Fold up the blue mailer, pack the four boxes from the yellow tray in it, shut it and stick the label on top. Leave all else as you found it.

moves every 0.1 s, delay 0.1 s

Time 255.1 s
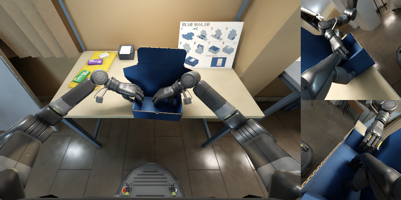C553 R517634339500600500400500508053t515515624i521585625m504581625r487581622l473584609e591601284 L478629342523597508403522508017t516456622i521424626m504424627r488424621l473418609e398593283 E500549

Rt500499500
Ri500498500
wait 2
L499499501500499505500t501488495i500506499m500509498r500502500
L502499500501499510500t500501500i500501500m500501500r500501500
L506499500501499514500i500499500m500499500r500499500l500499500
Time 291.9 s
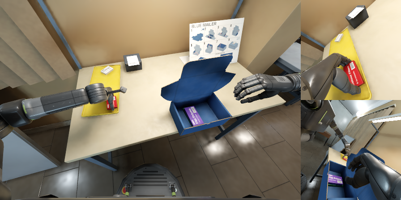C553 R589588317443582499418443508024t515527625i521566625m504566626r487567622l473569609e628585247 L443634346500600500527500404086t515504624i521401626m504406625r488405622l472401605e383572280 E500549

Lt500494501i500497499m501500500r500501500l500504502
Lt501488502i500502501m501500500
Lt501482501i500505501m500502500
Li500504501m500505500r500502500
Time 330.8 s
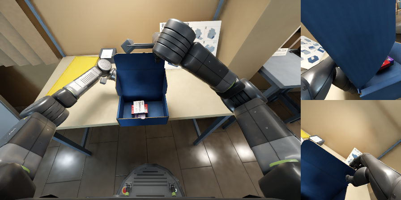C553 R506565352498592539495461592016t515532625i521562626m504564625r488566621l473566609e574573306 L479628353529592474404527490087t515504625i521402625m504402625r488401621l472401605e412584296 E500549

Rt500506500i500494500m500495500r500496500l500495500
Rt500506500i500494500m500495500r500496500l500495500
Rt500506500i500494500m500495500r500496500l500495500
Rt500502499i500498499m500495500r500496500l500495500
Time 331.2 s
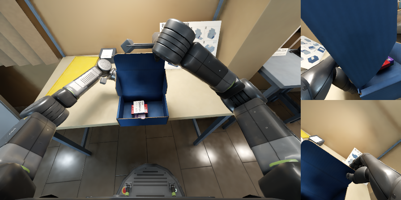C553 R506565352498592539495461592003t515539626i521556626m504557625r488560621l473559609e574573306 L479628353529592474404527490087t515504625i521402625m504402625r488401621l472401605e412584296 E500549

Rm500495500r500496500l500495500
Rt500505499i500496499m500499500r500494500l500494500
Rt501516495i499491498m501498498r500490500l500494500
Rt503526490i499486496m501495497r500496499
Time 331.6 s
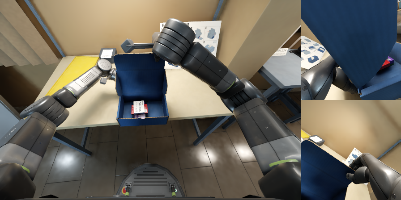C553 R506565352498592539495461592002t515538625i521555626m504555626r487556622l472553610e574573306 L479628353529592474404527490087t515504625i521402625m504402625r488401621l472401605e412584296 E500549

Rt504532485i498483493m501493496r501495498
Rr501493497
Rr501494498
Ri500484493
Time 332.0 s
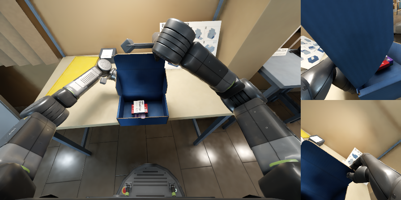C553 R506565352498592539495461592000t514540625i519553626m504554625r487555623l472550609e574573306 L479628353529592474404527490087t515504625i521402625m504402625r488401621l472401605e412584296 E500549

Rr501494497
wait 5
R502502497502501501500
R502504496504501501500
R502504495510501500500
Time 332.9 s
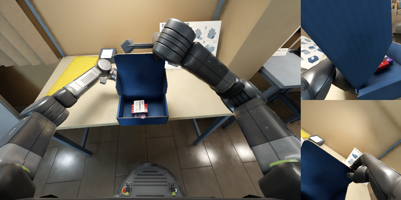C553 R506565351498592540495460592000t514541625i518553626m504554625r486555622l472550609e575574306 L479628353529592474404527490087t515504625i521402625m504402625r488401621l472401605e412584296 E500549

R502505496517501500500
R502506497523500501500 Lt501500499
R502507497525500501500
R502508497524500501500i502483493r502493497e517516488 Lt501501499i501500500
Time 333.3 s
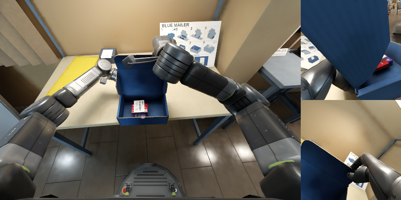C553 R506566351497580560496440580000t514541625i518554626m504554625r486555622l472550609e580579303 L479628353529592474404527490087t514504625i520402625m504402625r488401621l472401605e412584296 E500549

R502508497522501501500e515514489
R502508495520500501500e512513490 Lt501501500
R500507491518500501500t502530486i495487495e509514490
R500508487515500501500e507514490
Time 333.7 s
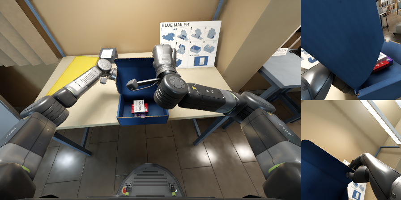C553 R506568350496562578497422562000t517540625i526553626m505554625r487555622l472550609e584583300 L479628353529592474404527489088t515505624i520402625m504402625r488401621l472401605e412584296 E500549

R500510483513500500500e505514490
R501515479511500500500i498484493r501492496e505515489
R502518477511501500500e504517488 Li502499501
R501521477510501501500e504518488 Lt500499501
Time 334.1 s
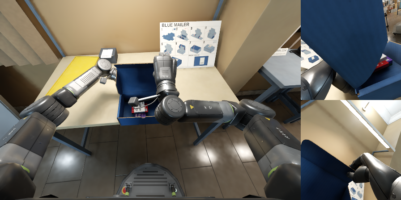C553 R506571344496547588497412547000t515542624i521554626m504555625r487556623l472550609e587588296 L479628353529592474404527489088t515505624i520402625m504402625r488401621l472401605e412584296 E500549

R501524478510500501500
R501525481509500500500
R500523484507500500500t502521491i497488495m500495498r501495498 Li502499499
R500518486t500508498i499496499m500498500r500499500 Lt500497501i501499500m500501500
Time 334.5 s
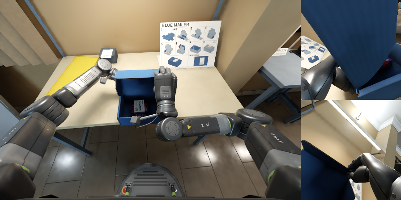C553 R507579335496533594498405533000t516542625i524554626m505554625r487554621l472550609e588596290 L479628353529592474404527489087t515504625i521402626m504402625r488401621l472401605e412584296 E500549

R500514487498500500500t499500500i500500499m500501500r500501500l500501500 Lt500493501i500501500m500502500
R498512490493500500500t500499500i501500500m500501500r500502500l500502500 Lt500491501i500502501
R495511493490500500500t500501499i500498499m500498499r500500499l500501500e493504501 Lt501492501i500503501m500502500
R491510494488500499500t500502499i500498499m500498499r500500499l500501500 L500499499i500502500
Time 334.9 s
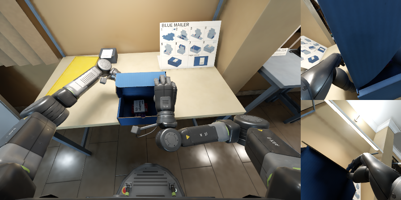C553 R507583331496533594499406533005t515538626i524558627m504558626r487556622l473551609e588598288 L479628353529592474404527489080t515499626i521403626m504404625r488401621l472401605e412584297 E500549

R488510495487500499500t500501499i499499499m500499499r500502500l500503500 Lt501500500
R486511495487499499500t500496498i499505498m500504498r500505500l500511500e482513498 Lt500503499i500498499m500499500
R484511496488499499500t501501498i497498498m500499498r500503500l500507500e480518493 Lt500504499
R484509496489499499500t501497497i497502497m501502498r500507500l500508500 Lt500504499m500498500
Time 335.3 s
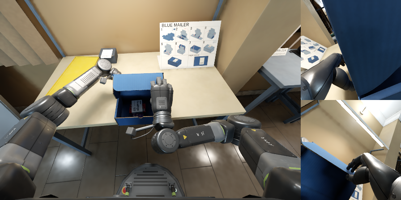C553 R503587329496548587498413548017t515533625i524563626m504565626r487560621l473557609e581603288 L479627353529592474404527490077t515497626i520405626m504404625r488401621l472401605e412584296 E500549

R485507497491500500500t500494498i497504498m501505499r500508500l500510500 Lt500504500
R490505498494500500500t500494498i498504497m501506499r500506500 Lt500503500i501498500
Rt500496501i498503499m500505500 Lt501503500
R499501499
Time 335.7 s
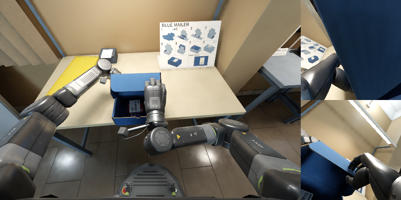C553 R498589328496556583498417556026t515528623i521568624m505570624r487567621l473567609e576605288 L479627353529592474404527490083t514501625i520404626m504403625r488401621l472401605e412584296 E500549

Ri499499500 Lt501498500i500501500
Rt500501501i500497501m499499500 Lt500496500i500502500m500501500
Rm499498500 Lt500495500
Ri500496500m500497500 Lt500498500
Ri500495500 Lt501501500i501500500
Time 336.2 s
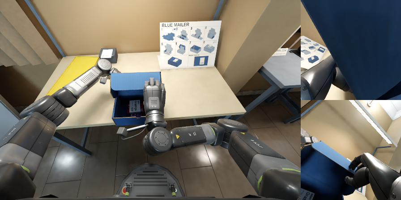C553 R498589328496557582498418556029t515527625i519570625m504572625r487567621l473569609e575605288 L479627353529592474404527490080t515499625i520404626m504403625r488401621l472401605e412584296 E500549

Ri501495500 L500498499t501504500i501499500m500499500
R501501500499500499500i501495500m500498501 L491488501501500500500
L481475503502499500500t500503500
Ri501495499m500497500 L482463503502500501500
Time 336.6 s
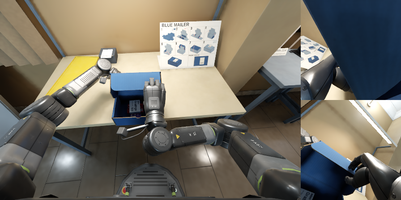C553 R498589328496557582497418557027t515527625i520568626m504570625r487567621l473569609e575605288 L478626353529592474404527490083t515501625i521403626m504403625r488401621l472401605e411583296 E500549

Ri501495499 L493457500502502501500t500502499i500499499
L505453498502502502500t500499500i500499500
Rm500498500 L511452496502500504500t500502499i500499499r500501500l500501500e494476506
L514452494502499506500t500501500i500501500e495474506
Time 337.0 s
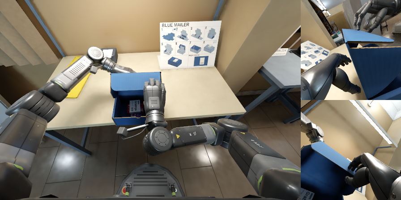C553 R498589328496557582497418557025t515527625i521566625m504568625r487567621l473569609e576605288 L474611354527593477404526492085t515503625i521402626m504403625r488401621l472401605e407577297 E500549

L515454494503499507500i500500499e499474507
L514463494503499506500i500501500e501478506
L511473494502499506500
R499501498499500500500i500499500 L507484492502499505500
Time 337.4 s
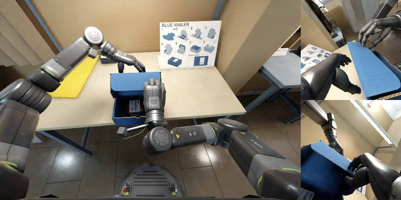C553 R498589328496557582497418557024t515527625i521565625m504567625r487567621l473569609e575605288 L479593352520596480402518491086t515504625i521403625m504403625r488402621l473406607e406567299 E500549

R496502496498499500500m500501500l500501500e495508495 L504492489503500504500m500501500r500501500
R492505489497499500500i499500500e489519485 L502498484504501503500t500498500i500502500
R490510481497499500500t500499500i499501500r500501500e483528475 L501500480505501504500t500501500i499500500
R488514476496500500500e481526474 L502502476505501505500t500498500i500502500
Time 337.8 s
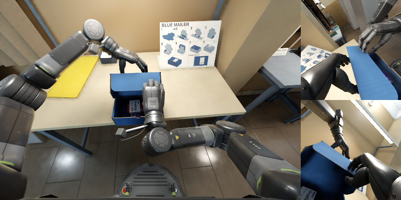C553 R496590326495559581497419558024t515527625i521565625m504568625r487567621l473569609e573608285 L480589349514598484401512491085t515503625i521403625m504403625r488403621l473406607e403564299 E500549

R488518475495500499500 L502504474506500506500t501494501i501504501m500502500l499497499
R487521478494500499500i501501500m500501500l500501500e484519477 L503506474506499505500t501491501i501506501m500503500
R487526482493500499500i501502500e486521473 L503509475506498505500
R487530486493500500500t500498500i501504500m500502500r500502500l500502500 L503511476506498505500t501497500i501503500m500501500
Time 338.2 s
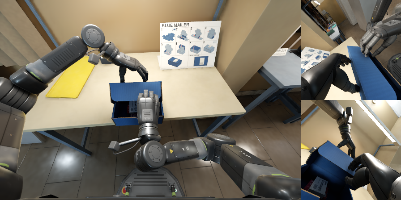C553 R491598316496564576496423564026t515526625i521566625m504568625r487568621l473570609e565620273 L481592339506600493401505491077t514497625i520406626m504406625r488403621l472403606e397564294 E500549

R487531489494500500500t500499500m500501500r500501500l500501500 L502512477506498504500t501500500i501501500m500499500
R491527492495500500500t500497500i500507500m500504500r500503500l500503500 L502512481504498503500t501502500i501499500
R496520494m500504500 L501511486t501504499
R500514495497500500500i500506500m500505500 L501510490i501499500m500499500
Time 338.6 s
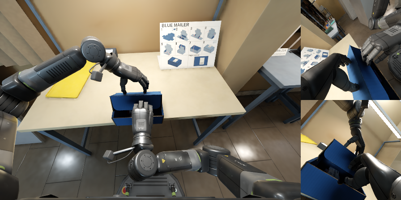C553 R487609312496570571496428570030t515524625i521569625m504569625r487570622l473572609e563623267 L482596331501600501401501488075t513496625i520406626m504405625r488403621l472403606e393565291 E500549

R501512495t500501500i500503501m500503501r500499500l500499500 L501510492t502504499i501499500
R501510495498500500500 L501511492
R501509494e503501498 L501512491i501498500
R501506496i500499500m500503501 L501510493t502502500
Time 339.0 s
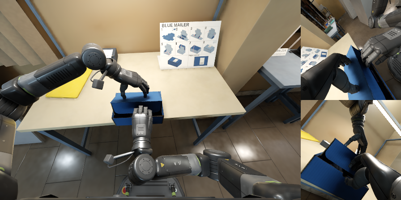C553 R487615309496572570496430572032t515524625i521572625m504569625r487570621l473572609e564625265 L482600328501600501401501488079t513499624i520406626m504405625r488403621l472403606e392567290 E500549

Lt502502500
Ri500498500 Lm500499500
Ri500498500m500505502
Lt502502500
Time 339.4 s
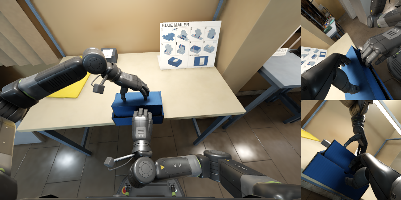C553 R487616308496572570496430572030t515525625i521571625m504568625r487570621l473572609e565625265 L482602327501600501401501488080t513500624i520405626m504404625r488403621l472403606e391567289 E500549

R501500498i500499500m500506502 L501505498
R502503490 L501514494
R502508484t500502499i500499500m500501500r500497500l500497500e502507483 L501522491499501501500
R503515487t500506498i500498499m500498499 L501524491
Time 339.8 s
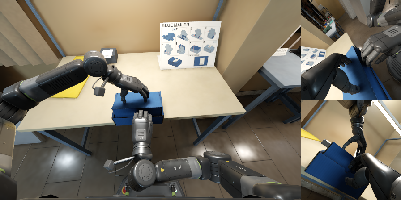C553 R487617306496572570496430572031t515525625i521570625m504572626r487570621l473572609e565625263 L482605326501600500401501489082t513501624i520405626m504404625r488403621l472403606e391568289 E500549

R502520492500501500500t501511497i500495499m500494498 L501522494
R502520501t500499500i500499500m500498499 L501519496
R500515504t500499500 L501514498
R500508504t500504500i500498500m500499500 Lt500501500
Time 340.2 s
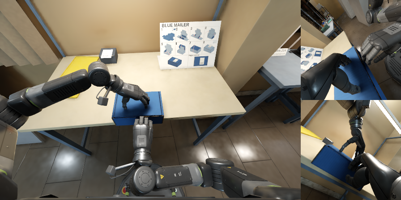C553 R487624304497572570497430572022t516530623i521567625m504568625r487567621l473569609e567627258 L482614323500600500401500489083t515502624i521404626m504404625r488403621l472403606e390572287 E500549

Rt500497501i500501500m500501501 L501502500
Rt500503500i500498500m500499500
Rt499495501i500500501m500499500
Rm500499500
L501499500500500500500
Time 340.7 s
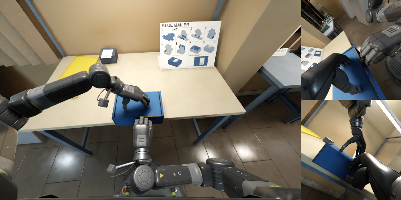C553 R487626304497572570497430572023t515529624i521566626m504567625r487567621l473569609e567627258 L482615323501600500401501489083t515503624i521404626m504404625r488403621l472403606e390573286 E500549

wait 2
Lm500499500
hold
L501500500500500501500
R500500502 L502501501
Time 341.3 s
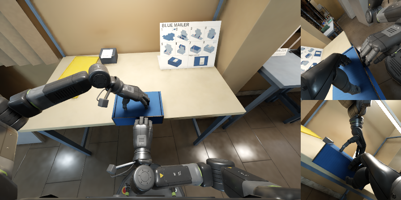C553 R487626304497572570497430572024t515527624i521566626m504567625r487567621l473569609e567627258 L482615323501600500401501489084t515503624i521404626m504404625r488403621l472403606e390573286 E500549

L502502501500500501500
R501499502
Lm500499501
hold
hold
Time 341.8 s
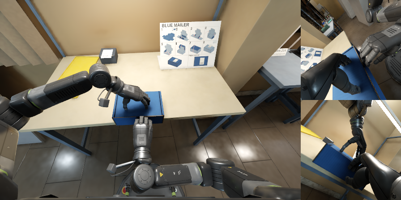C553 R487626305497572570497430572024t515527624i521566626m504566625r487567621l473569609e567627258 L482615324501600501401501489083t515503624i521404626m504404625r488403621l472403606e391573287 E500549

hold
Rm500501501
R501500501
Lm501498501
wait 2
Rm500502500 L499485502500498501500
R500500502500500500500t500502500i500495499m500498500r500497500l500497500 L496469506500495500500t500497500i500502500m500501500r500503500l500502501
R494499506505499500500t500504500m500495500r500495500l500495500 L486467519502488496500t500492500i500507500m500509499r500509500l500507503
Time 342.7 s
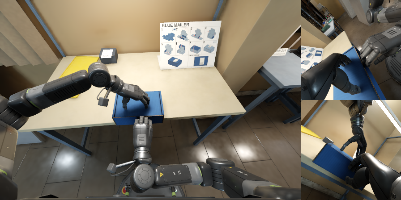C553 R487626305497572570497430572024t515527624i521566626m504566625r487567621l473569609e567627258 L482611324501600501401501487084t515503624i521404626m505403626r488403621l472403606e390573287 E500549

R489499510510499501500t500504500 L475481529502481492500t500488500i500511500m499510499r500513500l500511503
R490500517509499501500m500500499 L468490536504477489500t500488500i500511500m500511500r500513500l500511502
R494501522t501509498i500495499m500500499 L466491538505475488500t500490500i500510500m500511500r500505500l500506500
R499501526t501515495i500492498m500499499e500494514 L470493536507475488500t501494500i500502500m500503500r500503500l500502500
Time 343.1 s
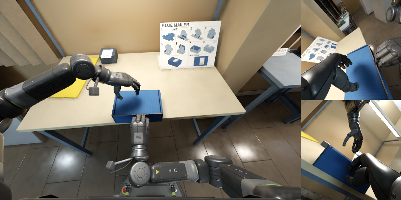C553 R484626312496564577497423564013t515532624i521560625m504560624r487562621l473564609e566626261 L471603338513599508410515459057t515489624i521417626m504416626r488417621l472416609e382570279 E500549

R500502526t501512496 L474495535509475488500t500501500i500501500m500501500r500502500l500502500
R501502526t501506498i500497499 L478497533512476489500t500497500i500505500m500504500r500508500l500507500
R501499523t499486504i500510502m500507503r500503500l500503500 L480499531513476490500t500491500i500511500m500511500r500512500l500512500
R506484509498496499500t499483504i500513502m500512503r500506500l500505500 L482499530513477490500t500489500i500512500m500512500r500512500l500512500
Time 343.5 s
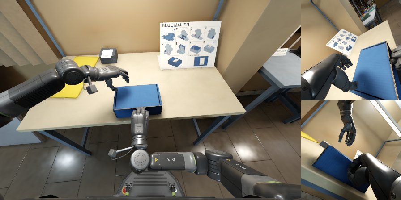C553 R483626321495564576497423564002t516541621i521556624m504558623r487562621l473565609e566624266 L461602352522593528433536435047t515485625i521423626m504422625r488424621l472423609e377572270 E500549

R513466496495492499500m500513503l500505500e520490512 L484499529513477489500t500489500i500506500m500511500r500505500l500505500
R519453495491485498500m500509501e533482520 L484498530514477489500t500497500i500505500m500505500r500504500l500503500
R523450503489480497500t500498500m500501499e542472527 L483499530515477490500t500497500m500503500
R523460509489477494500m500497499e548465528 L480499533515477492500t500496499i500505499m500502499r500502500
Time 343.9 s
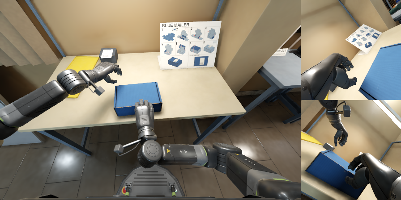C553 R489611321485572567482431570028t515526625i521567625m504571626r487568621l473570609e577617273 L454601365523582552461556427029t515476625i521431626m504432625r488432621l472429609e379583266 E500549

R523473511490476492500e552458525 L476500536515476493500t501489497i500507498m500504499
R522486512491476490500e554453519 L472500539516475494500t500499500i500501500m500501500
R523492512491477489500 L468501541517475496500i500498501
R522495512491477488500 L466501541517475498500m500498501
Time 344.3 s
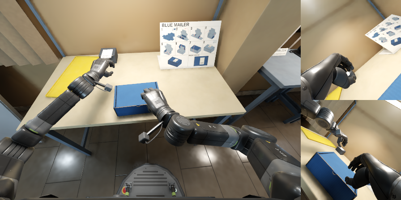C553 R496604325476581553455442568026t515526624i521568625m504568625r487568621l473570609e593604280 L444600379512570571486572432020t515470623i521435625m504434625r488432621l472430609e388598265 E500549

R522497512491477488500 L467502539515476499500m500499500e560542507
R521497512491477489500 L479503525510484499500e544526507
R521497512491477489500
R520496512491477489500
